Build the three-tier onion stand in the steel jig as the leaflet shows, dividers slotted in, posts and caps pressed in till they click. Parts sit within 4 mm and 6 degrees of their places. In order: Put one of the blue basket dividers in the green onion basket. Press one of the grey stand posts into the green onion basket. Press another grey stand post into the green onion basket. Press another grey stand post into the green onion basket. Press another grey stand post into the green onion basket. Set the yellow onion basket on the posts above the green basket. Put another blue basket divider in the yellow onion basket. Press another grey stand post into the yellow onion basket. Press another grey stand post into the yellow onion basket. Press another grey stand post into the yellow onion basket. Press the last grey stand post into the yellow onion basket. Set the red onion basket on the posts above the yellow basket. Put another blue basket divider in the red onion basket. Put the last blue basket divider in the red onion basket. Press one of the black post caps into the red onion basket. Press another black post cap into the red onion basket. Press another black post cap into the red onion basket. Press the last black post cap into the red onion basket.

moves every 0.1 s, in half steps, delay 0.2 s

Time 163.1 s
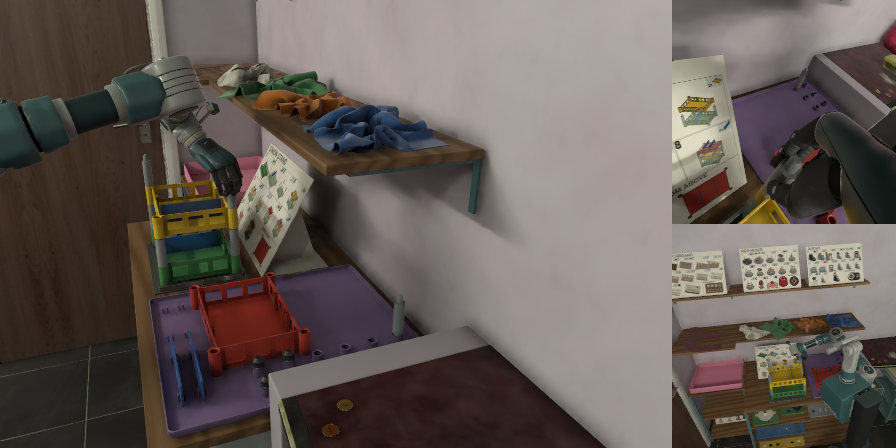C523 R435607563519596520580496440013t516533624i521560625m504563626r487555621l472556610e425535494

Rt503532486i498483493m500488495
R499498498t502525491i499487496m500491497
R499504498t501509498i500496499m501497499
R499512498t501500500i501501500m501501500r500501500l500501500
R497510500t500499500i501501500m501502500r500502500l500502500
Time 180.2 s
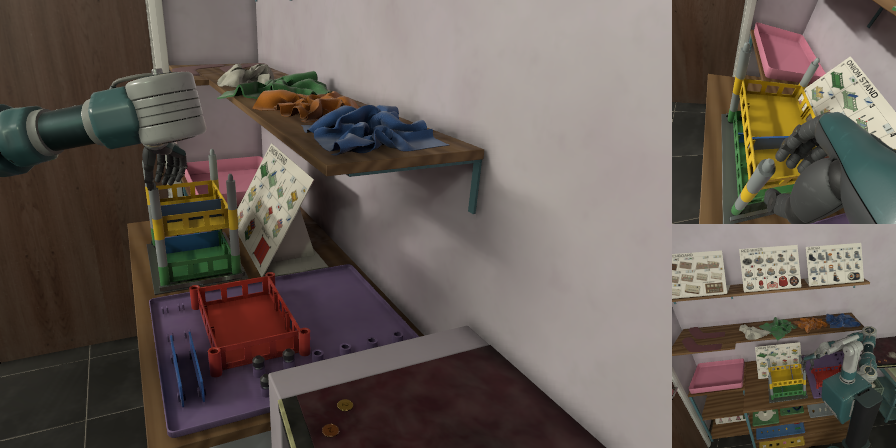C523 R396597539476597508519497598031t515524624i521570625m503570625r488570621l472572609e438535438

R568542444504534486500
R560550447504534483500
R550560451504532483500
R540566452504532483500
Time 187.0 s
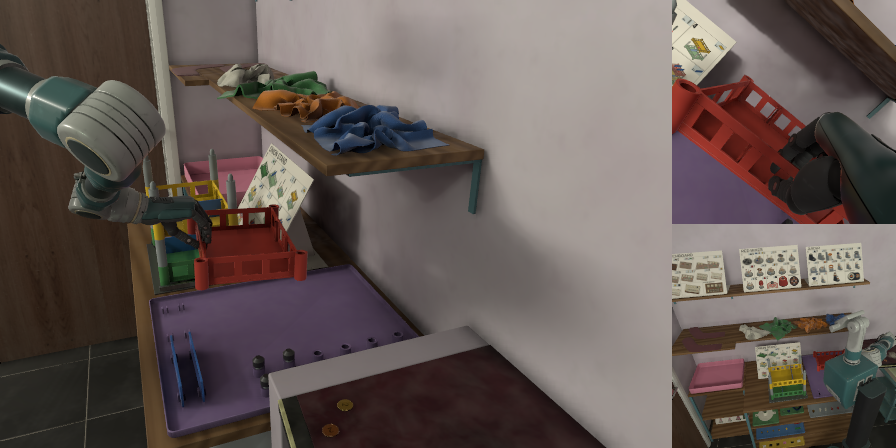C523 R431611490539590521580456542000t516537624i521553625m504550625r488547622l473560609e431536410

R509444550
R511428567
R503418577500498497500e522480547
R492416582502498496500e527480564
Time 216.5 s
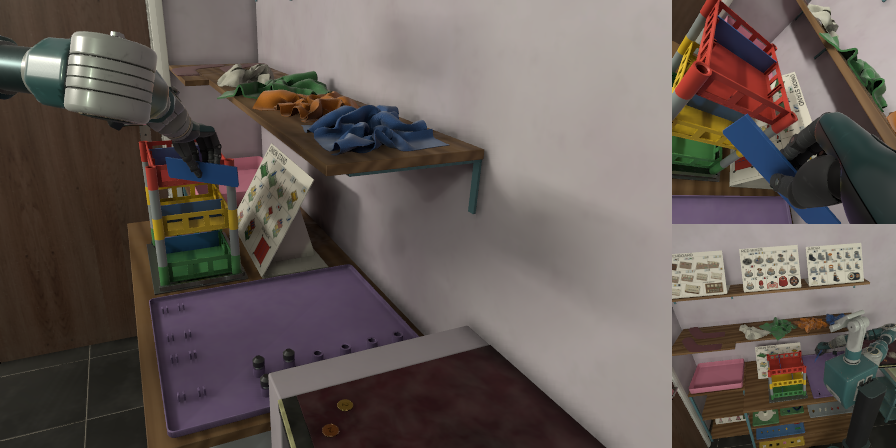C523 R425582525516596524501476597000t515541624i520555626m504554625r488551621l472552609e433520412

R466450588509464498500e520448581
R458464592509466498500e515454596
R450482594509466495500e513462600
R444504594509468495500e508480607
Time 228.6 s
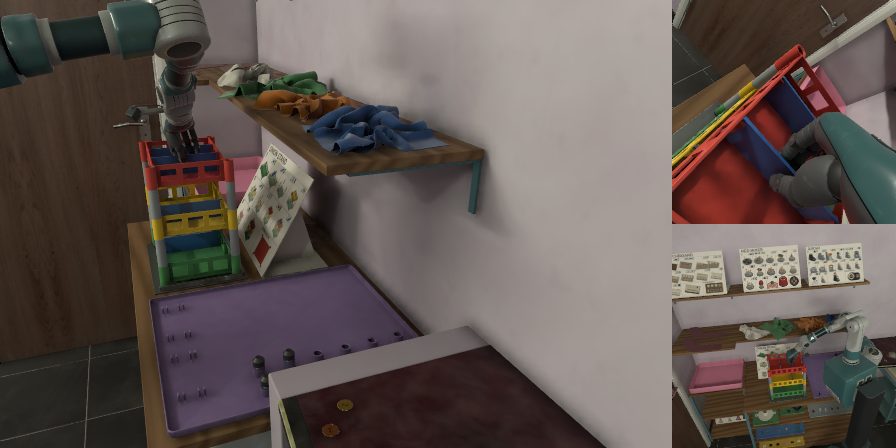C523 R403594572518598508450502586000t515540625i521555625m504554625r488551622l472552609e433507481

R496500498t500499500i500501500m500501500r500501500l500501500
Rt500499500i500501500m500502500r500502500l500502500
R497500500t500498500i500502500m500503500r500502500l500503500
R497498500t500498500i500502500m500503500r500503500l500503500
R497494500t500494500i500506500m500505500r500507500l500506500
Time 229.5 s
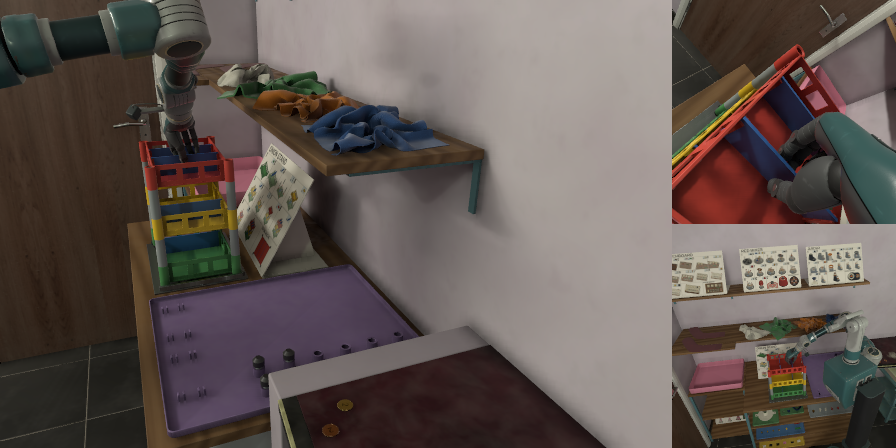C523 R403593572518598508450502587014t515533625i521562626m504561625r487559621l472559609e433506480

R507464481500508500500r500507500l500508500e503472476
R518474457501516502500l500504500e507468457
R531478435503526503500
R541480419504532505500
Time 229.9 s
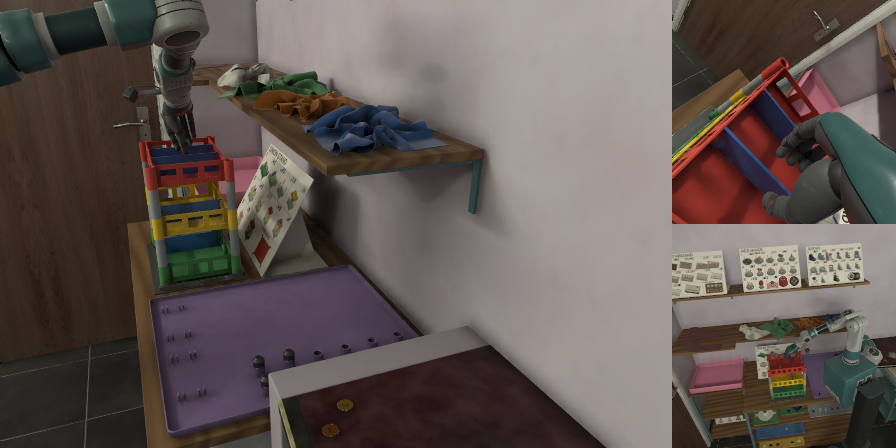C523 R404583571518598508451502587040t515520624i521575626m504574625r488573622l472575609e433501477

R545484415504536505500
R547494417504536505500
R545502424504536505500
R545508426504536505500
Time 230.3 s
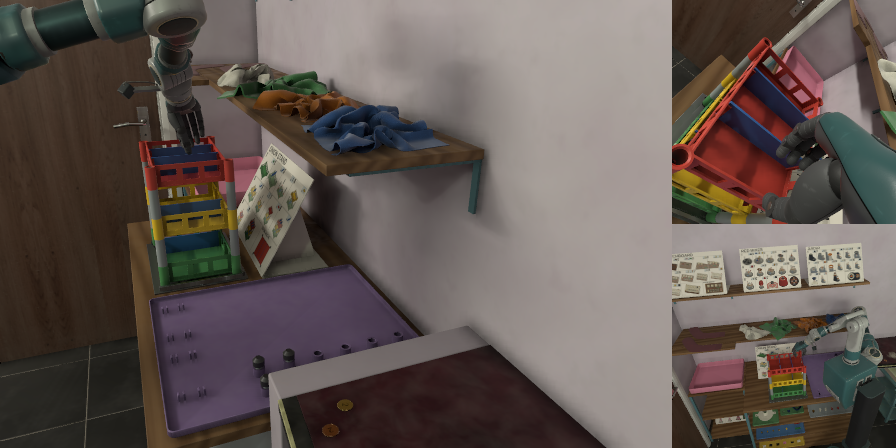C523 R412579556517598507471498596041t515519624i521575626m504575625r488575622l472576609e437497459

R542514429503536503500e503530418
R540522430503536503500e500534418
R537528433504538505500e497538423
R537530436504538505500e494538426
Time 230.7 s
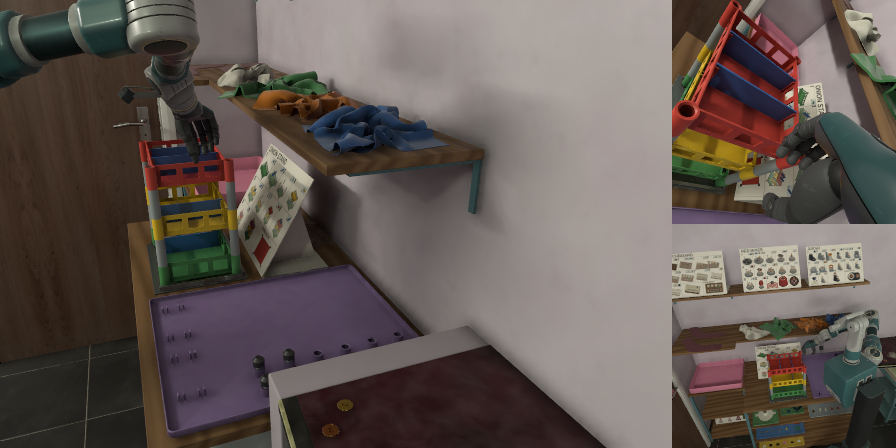C523 R422581540515599506496494600041t515519624i521575626m504575625r488575622l472576609e439503440

R535532437504536505500
R534534438504536505500
R532536440505536503500
R531536441504536502500
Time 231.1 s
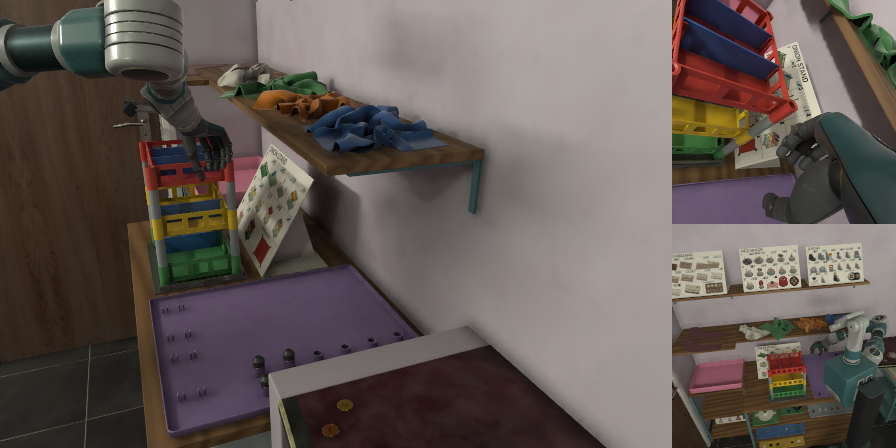C523 R429586528513599505519492598041t515519624i521575626m504575625r488575622l472576609e438511425

R529538442504536505500
R528540444504538505500
R528542444504538505500
R528540447504536505500
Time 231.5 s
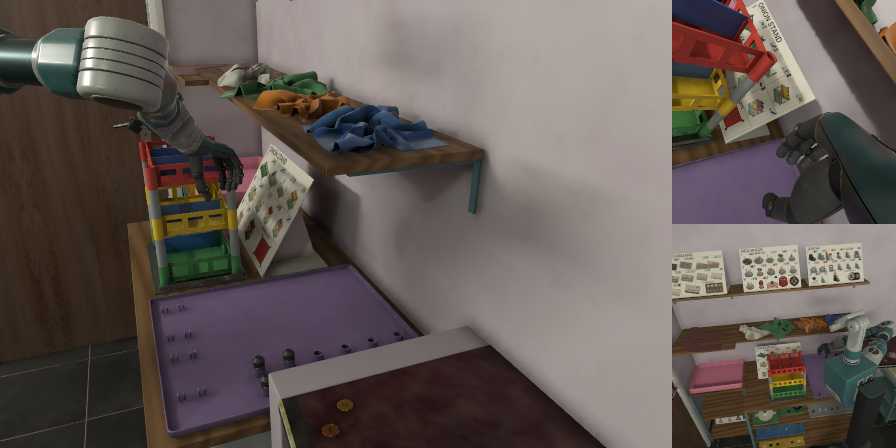C523 R437594515512599506547490588041t515519624i521575626m504575625r488575622l472576609e434518414

R528540447504536505500
R526542445505536503500
R525544444505536503500
R524544445504536505500
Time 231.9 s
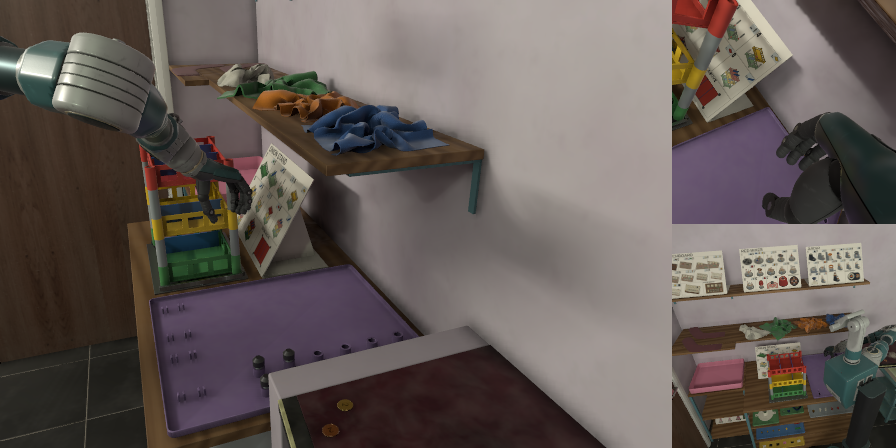C523 R443603503509599506568489572041t515519624i521575626m504575625r488575622l472576609e431523407

R525544446504536505500e494506490
R525544446504536505500
R525544446504538505500
R524546442504538505500
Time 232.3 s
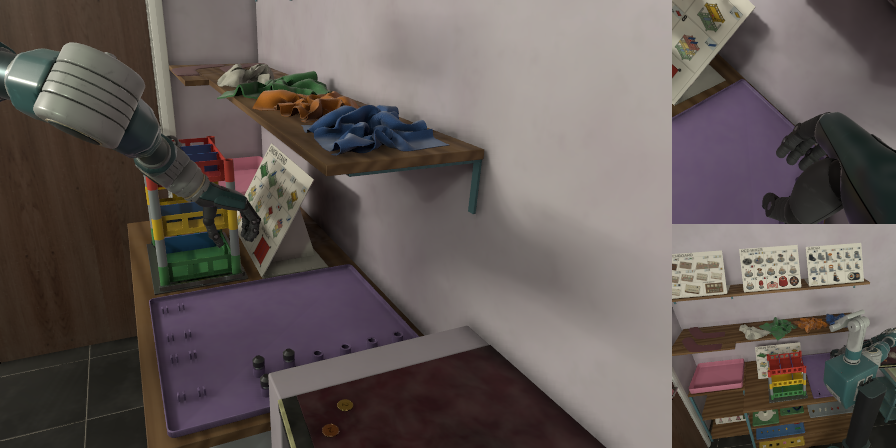C523 R448612492508599507585490552041t515519624i521575626m504575625r488575622l472576609e429525404

R524548442505536503500
R525550441504536505500
R524550442504536505500
R524552442504536505500
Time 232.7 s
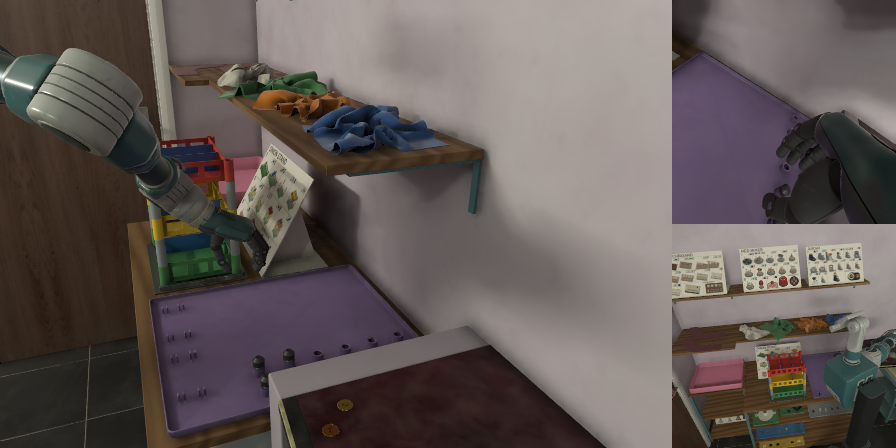C523 R454622480507599509596491528041t515519624i521575626m504575625r488575622l472576609e428527402

R524552439504536505500
R525554438504538505500
R526556435505538503500
R527558434505536503500
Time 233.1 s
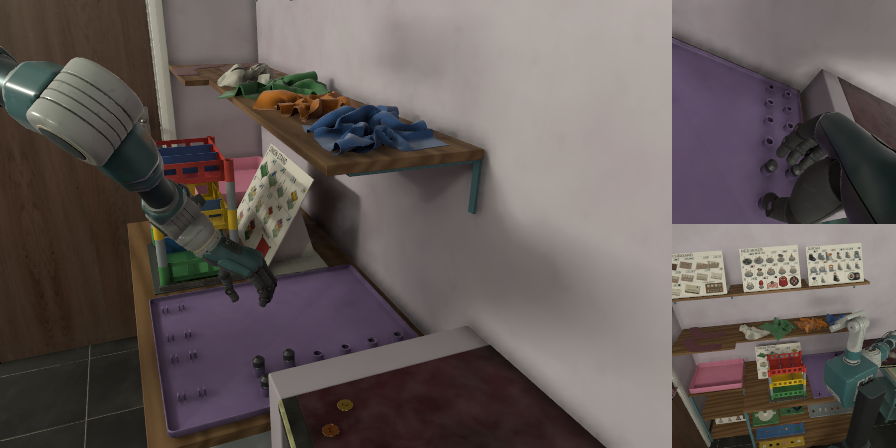C523 R459631470506599510600494505041t515519624i521575626m504575625r488575622l472576609e427530402

R528560428504534505500
R526560429504534505500
R521550442503528503500
R514534458501520502500
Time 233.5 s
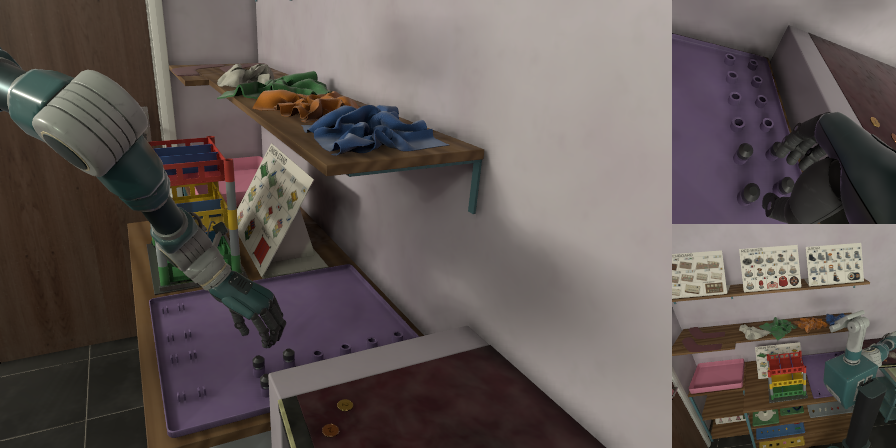C523 R466645454505599512597498476041t515519624i521575626m504575625r488575622l472576609e428533404

R507518478
R501506492500504500500
hold
hold
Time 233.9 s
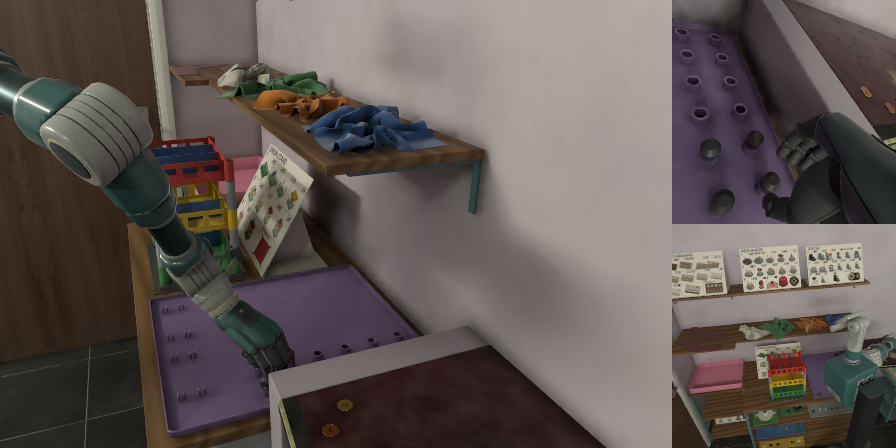C523 R469653445505599513592500462041t515519624i521575626m504575625r488575622l472576609e428536405

hold
R497514500t500503501i500496500m500497500r500497500l500497500
R497528500t500505501i500494500m500495500r500495500l500495500
R496534501t500505500i500494500m500495500r500495500
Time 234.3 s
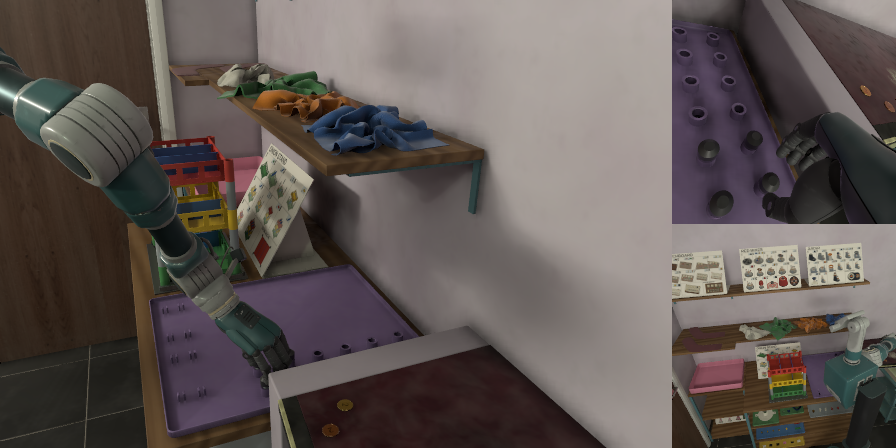C523 R469653445505599513592500461041t515519624i521575626m504575625r488575622l472576609e428537406

R496528501t500506500i500494500m500495500r500495500l500495500e498524510
R496516498t500506500i500494500m500495500r500495500l500495500
R496506498i500494500m500495500r500495500l500495500
Rt500505500i500494500m500495500r500495500l500495500
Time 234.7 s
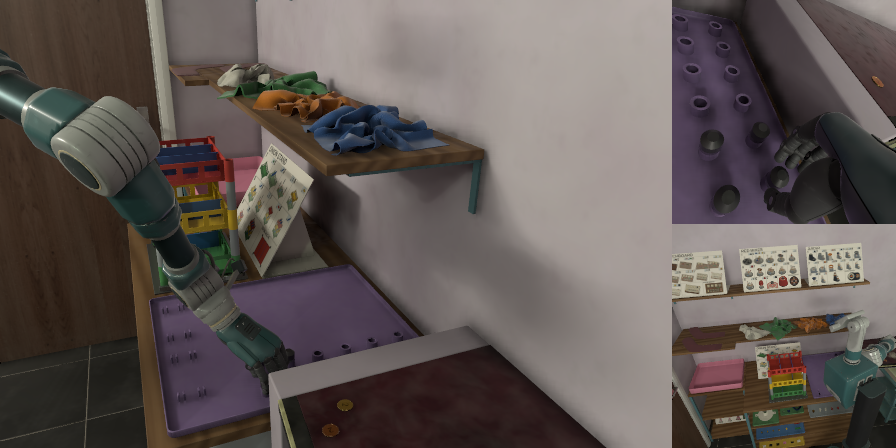C523 R469660445505599513592500461028t515525625i521567626m504568625r488569622l472570609e429541409

Rt500505500i500494500m500495500r500495500l500495500
Rt500501500i500499500m500495500r500495500l500494500
Rt500500499m500494500r500495500l500494500
R497498500t500507498i499494498m500499499r500493500l500494500
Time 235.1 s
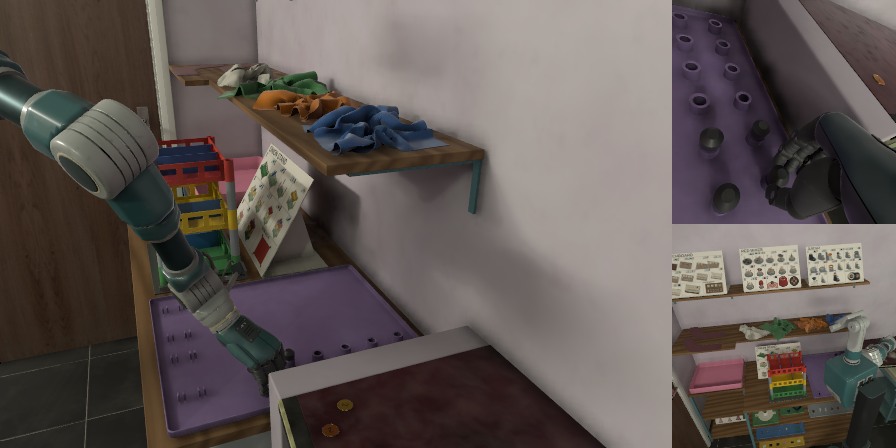C523 R469660445505599513592500461019t515529625i522563627m504562626r488562622l472564609e428542409

R497494500t501515496i499490497m500499498
R496478501t501517496i499490497m500498498
R497458500
R497448500t502514496m500496499
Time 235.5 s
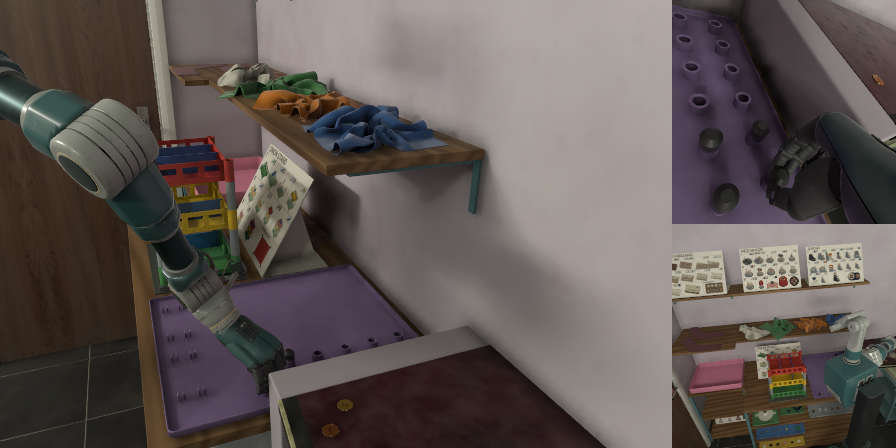C523 R469660445505599513592500461017t515529625i521562626m504562625r488555622l472557609e428542408

R497452500t502514496i500489497
R497468500t502515496
hold
R498498501
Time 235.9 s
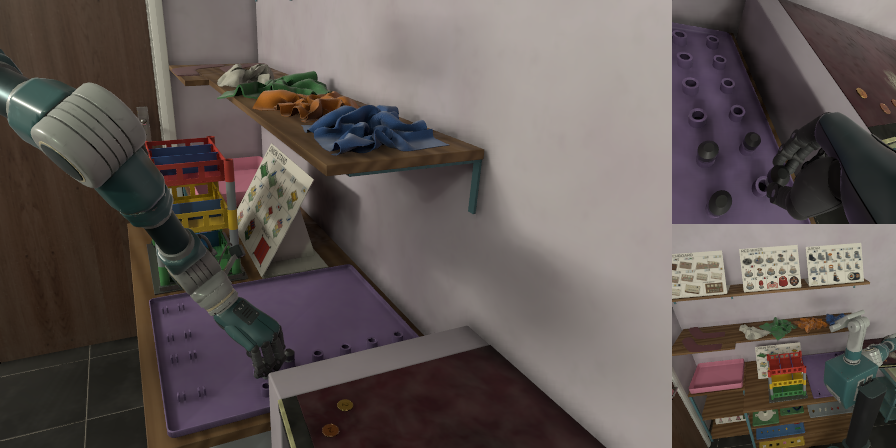C523 R469650445505599513592500461017t515530625i521562626m504562626r488555622l472557609e427536403

Rm500495498
Rt502516495i499488496
hold
R497492508
R498480525
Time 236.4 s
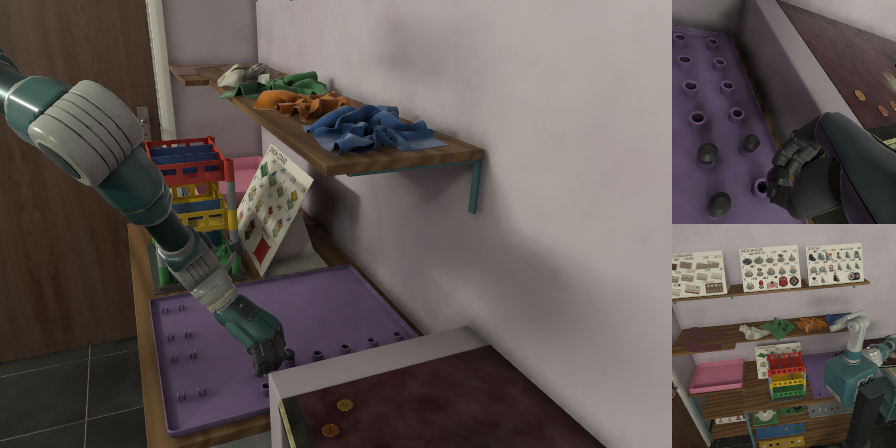C523 R469650445505599513592500461017t515530625i522562626m504562626r488555622l472557609e427535402

R498464549
R494450569
R489436581
R486428584499500498500e514486519
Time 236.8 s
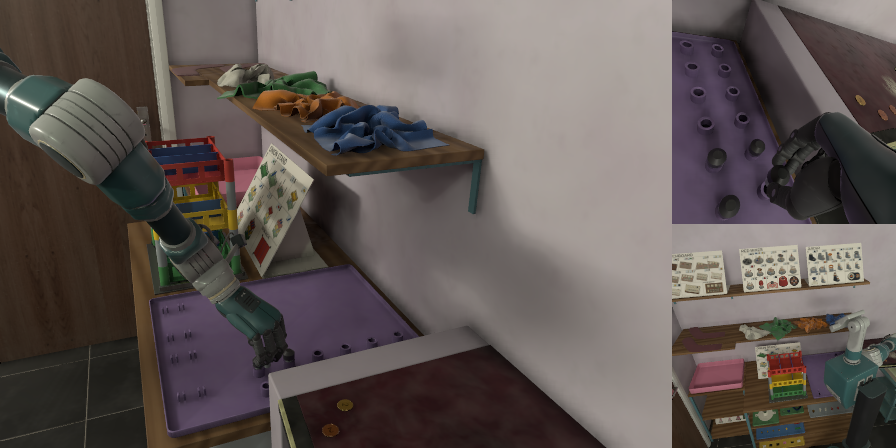C523 R469646450505599513592500461016t515530625i522562626m504562626r488555622l472557609e427535403

R482424582t502517495i498487496
R478424581t503519494m500494497
R472424580
R471422579502498499500
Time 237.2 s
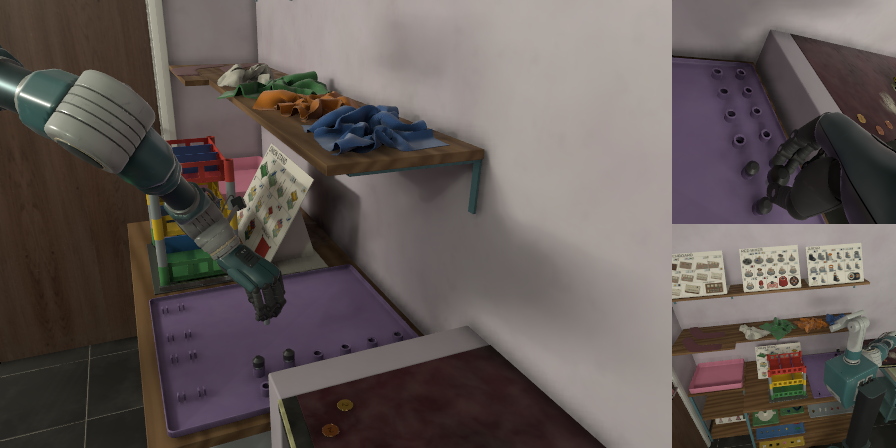C523 R467632467506599512592499461016t515531625i522562626m504562626r488555622l472557609e430533407

R466422577i499486495m501495498
R462424575e520486541
R461424577
R459424578500500497500
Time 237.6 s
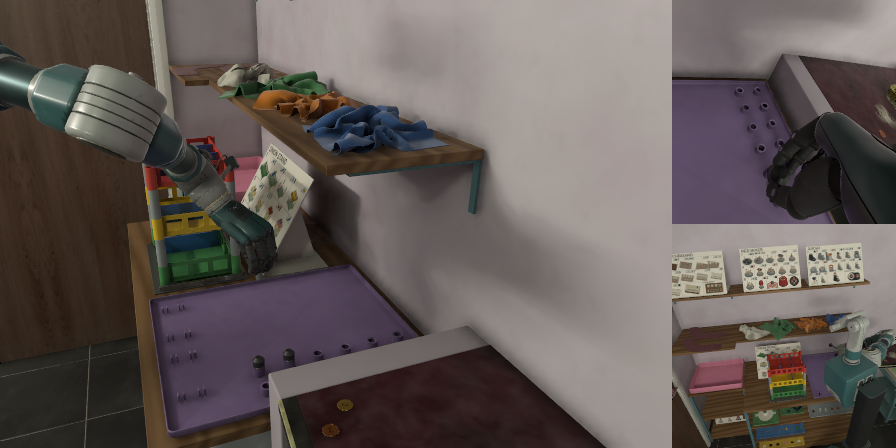C523 R462617483507599513593499462016t515531625i521562626m503561625r488555622l472557609e433531412

R457428578
R457430578
R456434581e519486574
R456436584t501518494e516486585
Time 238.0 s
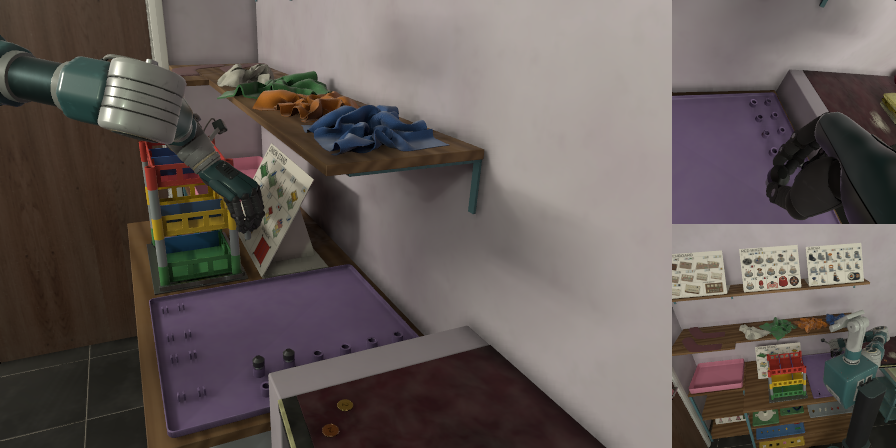C523 R454602498508599513592497462016t515530625i521562626m504561625r488555622l472557609e437529424

R457440588e512484590
R457444591502500499500e506486595
R460450594e501490598
R461456595e495486600
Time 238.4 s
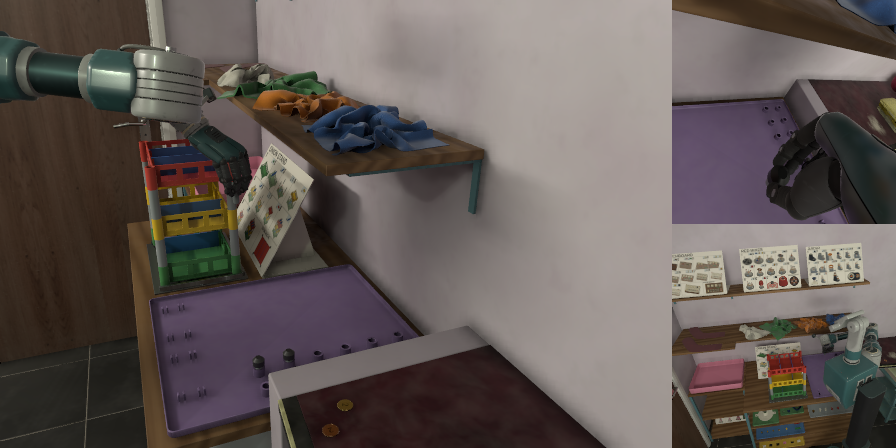C523 R446589515508599513592497462016t515530625i521562626m504561625r488555622l472557609e440527441

R463460601e489466606
R466466604
R472472604
R476482603
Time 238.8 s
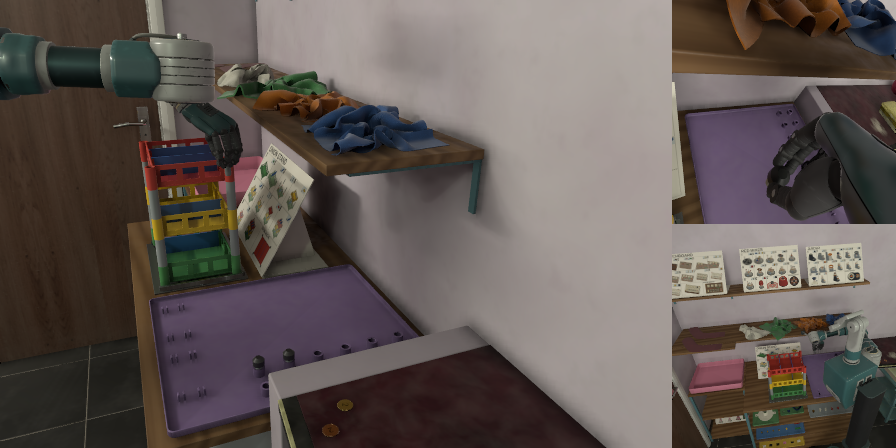C523 R439580535509599513592497462016t515530625i521562626m504561625r488555622l472557609e440522462

R482490592
R487498570
R493500543
R496500520
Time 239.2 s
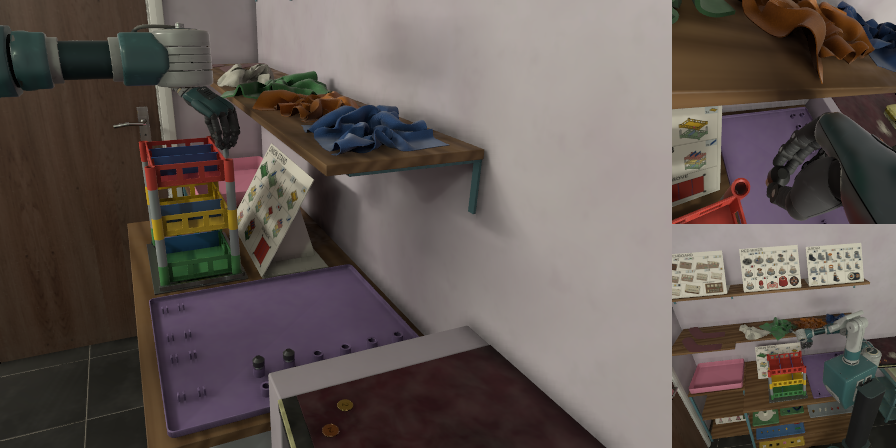C523 R434576556509599513592497462016t515530625i521562626m504561625r488555622l472557609e434521482

hold
Re497464508
hold
Re497464508
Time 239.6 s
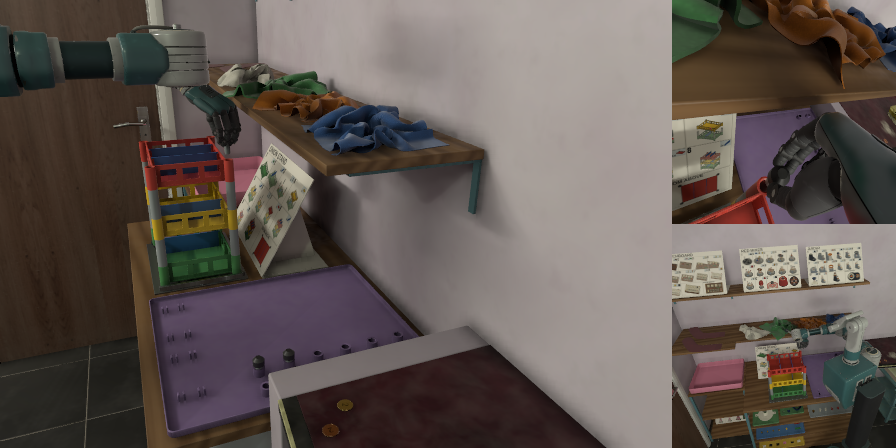C523 R434576562509599513592497462016t515530625i521562626m504561625r488555622l472557609e431521487

Re497464508
Re497462508
hold
R497500500502500499500t503525491i499483494m500494497
R497510500502500499500t503526490m500493497
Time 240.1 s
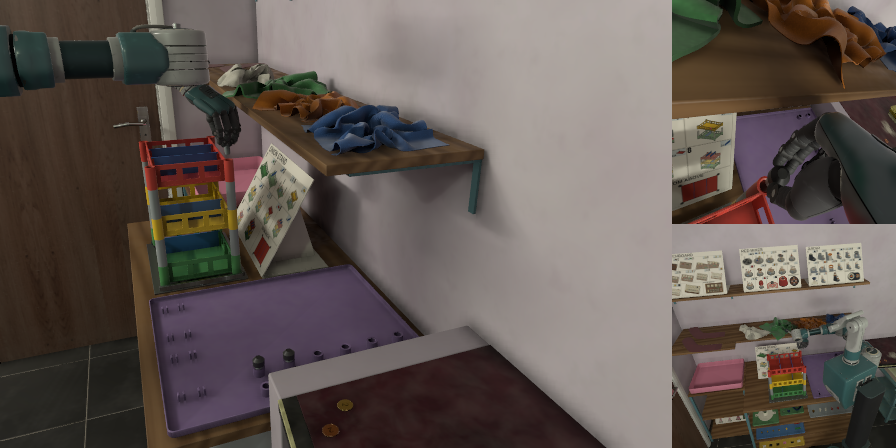C523 R434576562509599513592497462016t515530625i521562626m504561625r488555622l472557609e431519487

R499516498503500497500i500482493
R497522500
R497524500
R496528501
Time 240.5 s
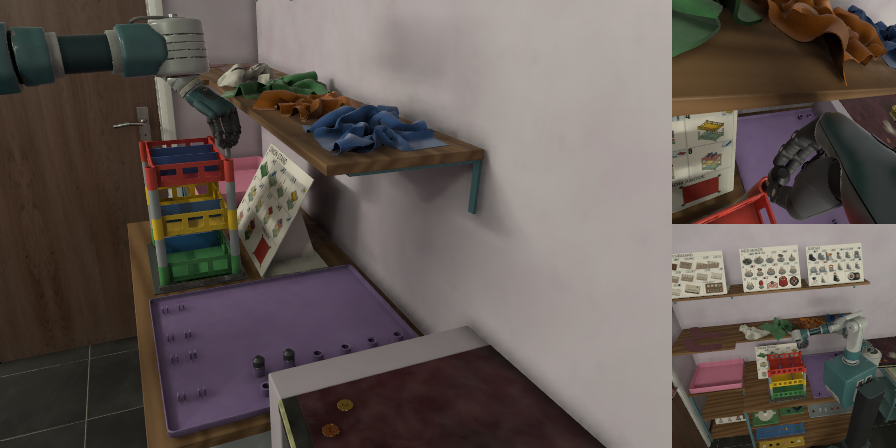C523 R434578562510598515592496462016t515531624i521562626m503561625r488555622l472557609e431517487

R496530501
R497528500
R499520498
hold
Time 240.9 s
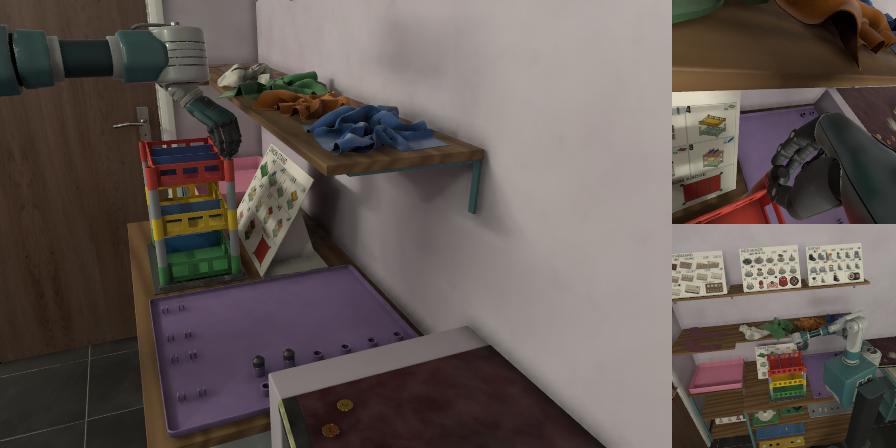C523 R434583562510598515592496462015t515531624i523561626m504561625r488555622l472557609e431521488

hold
R497504500
hold
R497510500t504530488i497479492m501491496
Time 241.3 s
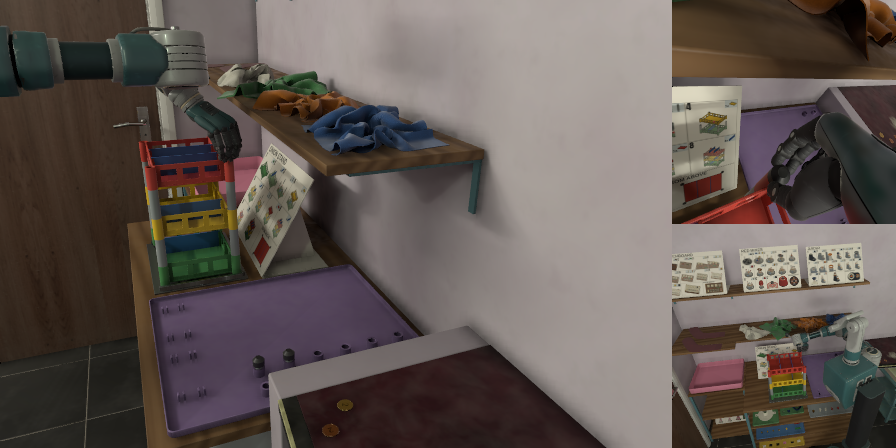C523 R434585562511598515592496462015t515531624i523561626m504561625r488555622l472557609e431522488

R497522500t504531487
R497530500i497478491
R497534500
R497536500t504532486i498479492
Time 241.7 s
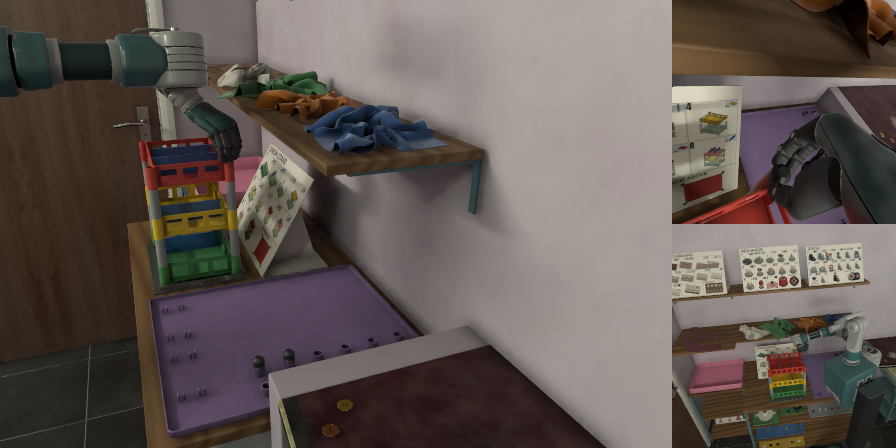C523 R434586562511598516592496462015t515532624i522562626m504562625r488555622l472557609e431523488

R499536498497500503500
R499528498
R499514498e498498504
R497502500
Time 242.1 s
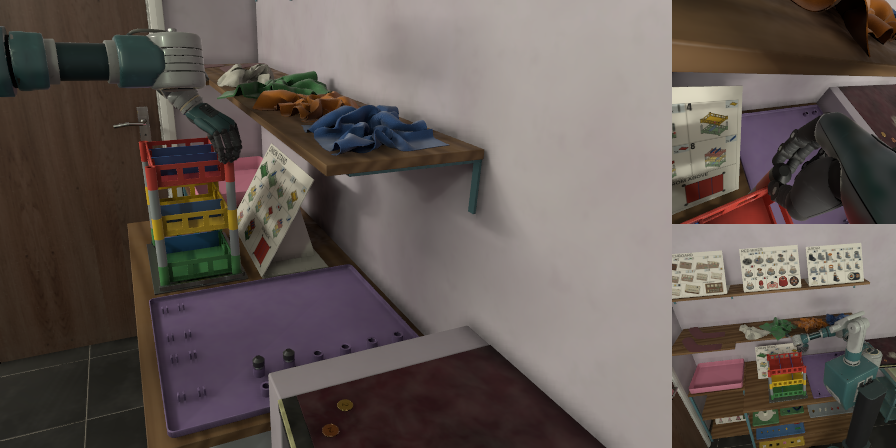C523 R434586562511598517592496462014t515533624i522562626m504562624r488555622l472557609e431523488

R497494500
R496490498
hold
R496492498
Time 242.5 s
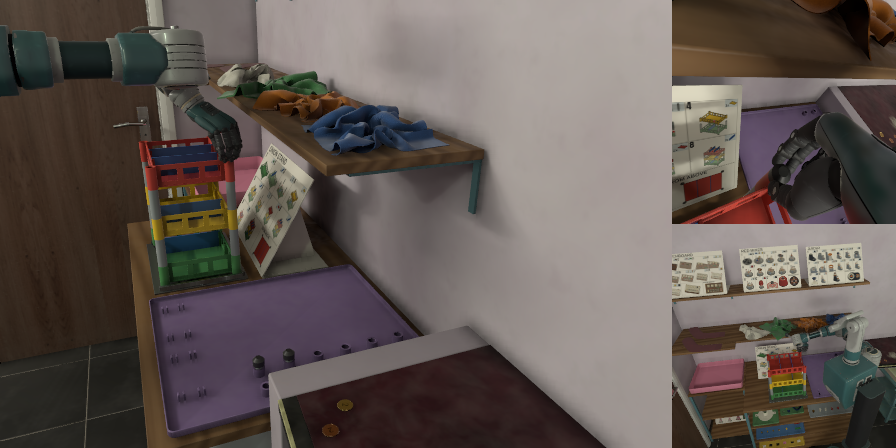C523 R434586562510598515592496462015t515532624i522562626m504562625r488555622l472557609e431522488

hold
hold
hold
R497494500
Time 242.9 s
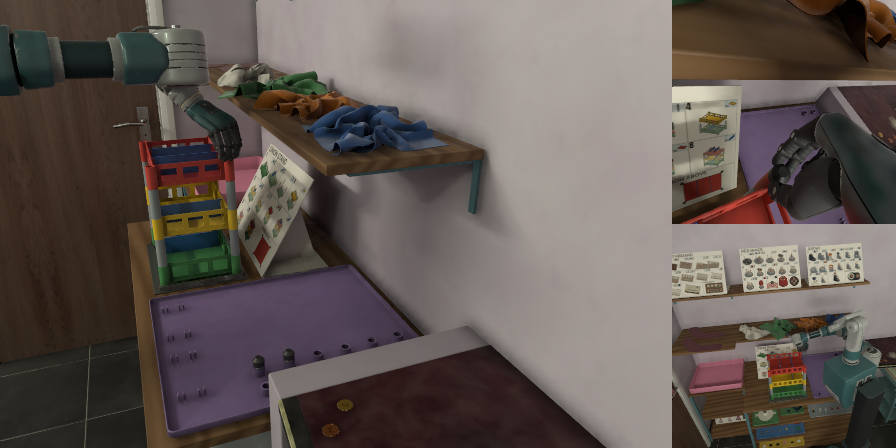C523 R434585562510598515592496462015t515532624i522562626m504562625r488555622l472557609e431522488

R497490500
hold
hold
hold
R499508498t503525491i498484495m500493498
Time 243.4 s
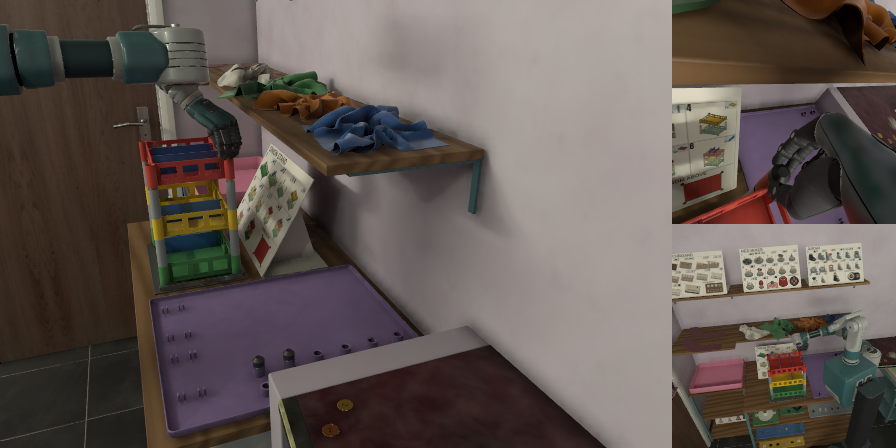C523 R434584562510598515592496462015t515532624i522562626m504562625r488555622l472557609e431521488

R499518498t501509498i499494499m500497500
R496516498t500499500i500501500m500501500r500501500l500501500
Rt500499500r500502500l500502500
Rt500498499i500502499m500502499r500503500l500503500
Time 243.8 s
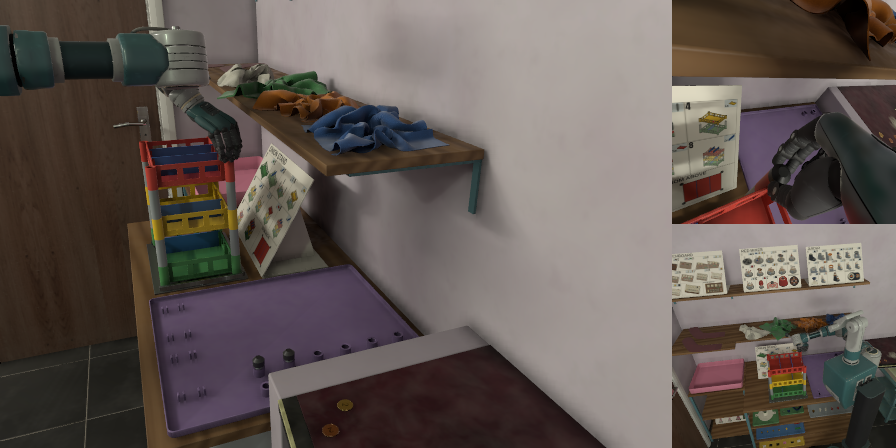C523 R434586562511598515592496462016t515531624i522563627m503563626r488555622l472557609e431522488

R496500501t500498500i500502500m500503500r500503500l500503500
R496482501t500495500i500506499m500506500r500507500l500507500
R496464498t500490500i500510499m500511500r500516500l500514500
R495468486i499509499r500515500
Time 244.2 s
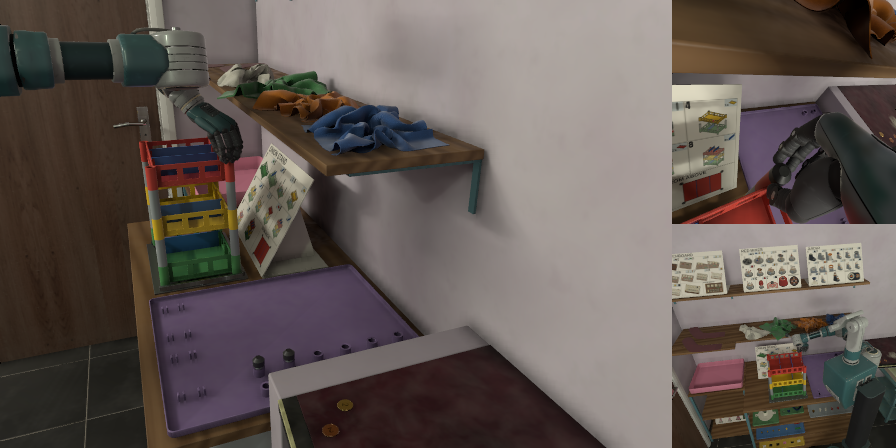C523 R434586562510598515592496462022t515529624i522566626m504565625r488558622l472560609e431522488

R495484467t500494500i499505500m500505500l500510500
R496500440r500504500l500506500
R500506418498496501500r500502500e530494431
R505520403497492500500e531498417
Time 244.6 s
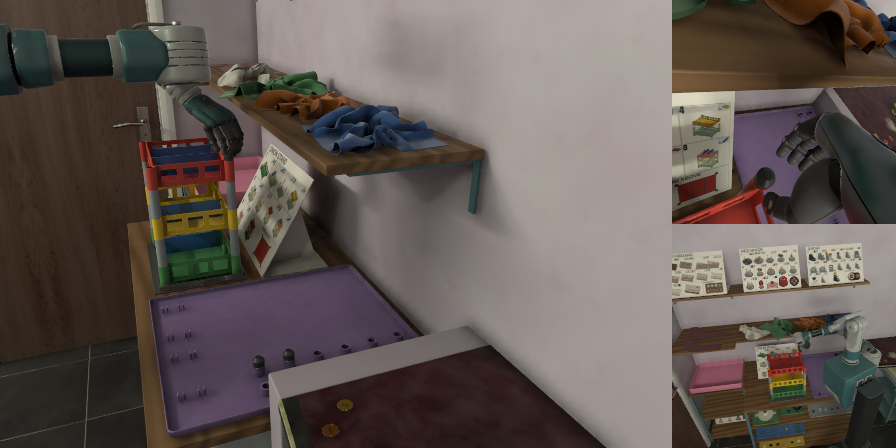C523 R434581559510598515592496462040t515520624i521575625m503575625r488573622l472574609e432520485

R510530399496490501500e529502411
R512546402494488502500e522510409
R518552408494486502500
R521560412493484501500
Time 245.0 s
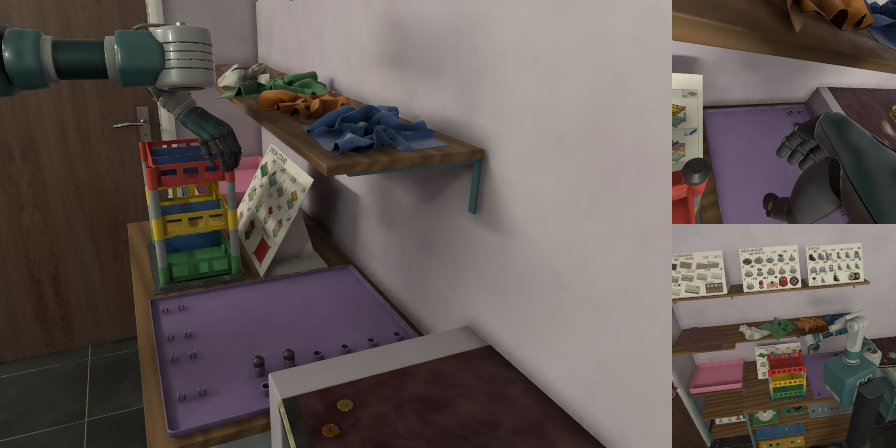C523 R436586538509599514594496467041t515519624i521575626m503575625r488575622l472577609e438520469

R523564414494484500500
R524568418496484501500
R525570419494484502500e496518416
R527570421493482501500e493512422
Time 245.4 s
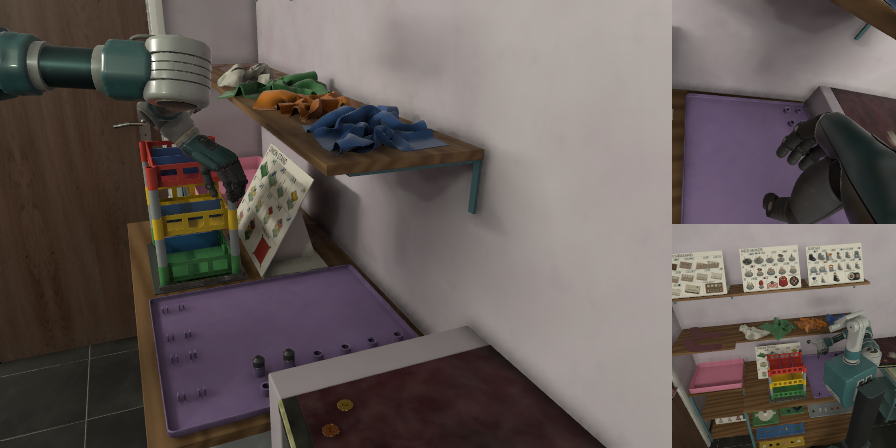C523 R440598520506599511597496478041t515519624i521575626m503575625r488575622l472577609e441523450

R527570421493482501500e490510421
R527570421494482502500e485514428
R529570421496484501500
R529572421494484500500
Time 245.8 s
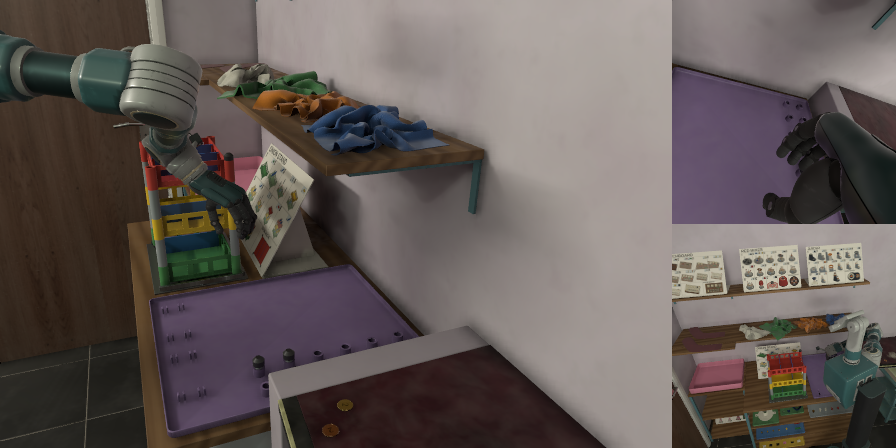C523 R446613503503600507600497491041t515519624i521575626m503575625r488575622l472577609e440527434

R529572421494484500500
R528570422496484501500e476522442
R528570420496486501500
R530568418496486501500
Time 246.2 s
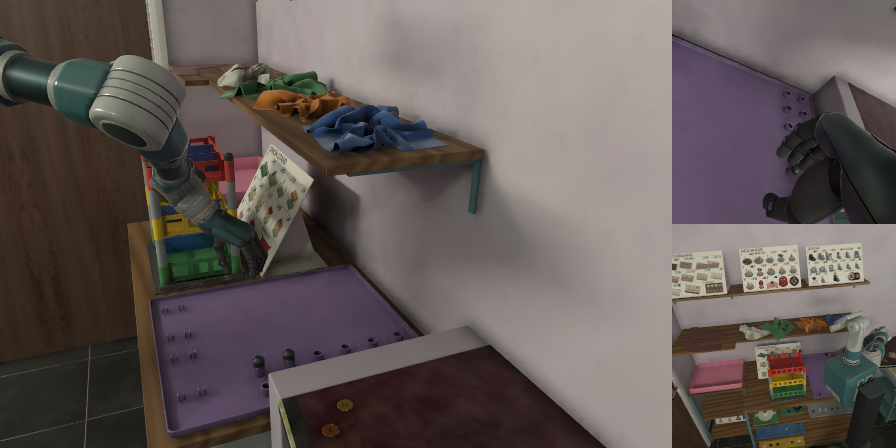C523 R453628487502600504600498502041t515519624i521575626m503575625r488575622l472577609e436530420

R529568421496488501500
R528566422497492500500e482520470
R525562425497494500500e486518478
R520550438
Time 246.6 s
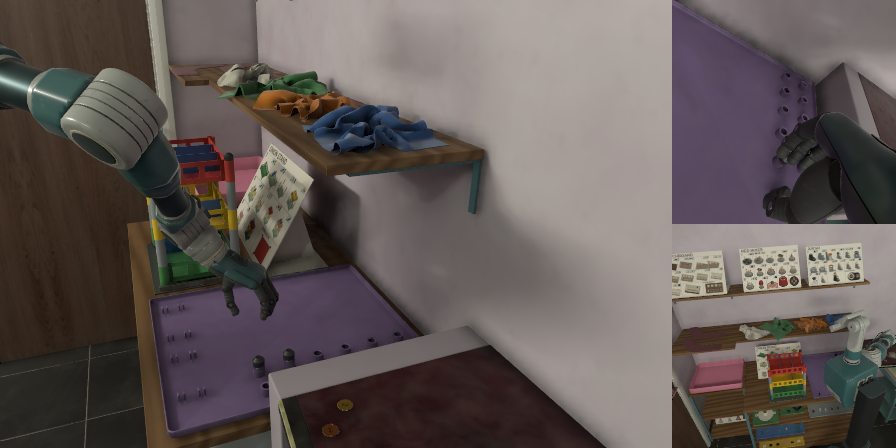C523 R459643470500600500599500512041t515519624i521575626m503575625r488575622l472577609e432533411

R513534457
R504518478
R501506492
hold
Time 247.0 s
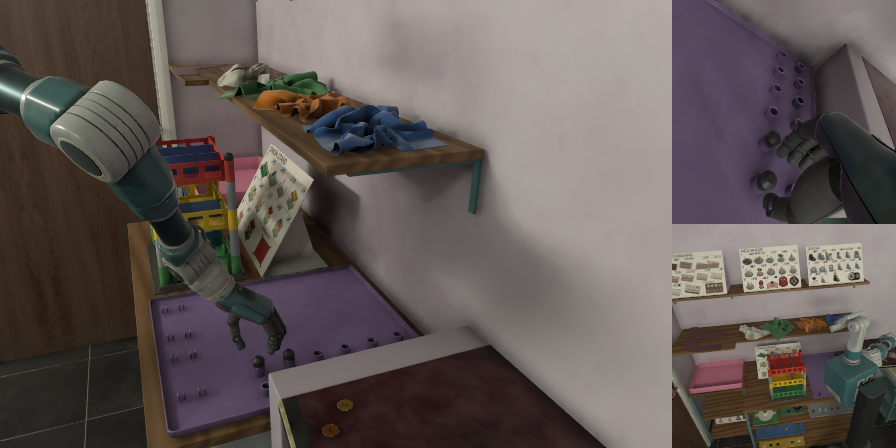C523 R463652459500600500599500514041t515519624i521575626m503575625r488575622l472577609e430536408

hold
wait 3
R498496501
hold
hold
